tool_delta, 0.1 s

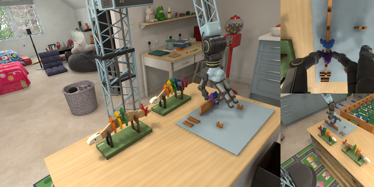R 334 470 822, 3 100 -3, 64 -5 -76, 27, tips 0 -27 175, 30 110 169, 0 23 177, -30 116 164. Camera 542, -4 44 90, 99 10 0

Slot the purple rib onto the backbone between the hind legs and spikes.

R496501461500500500485t500520493i500499501m500469487r500492505
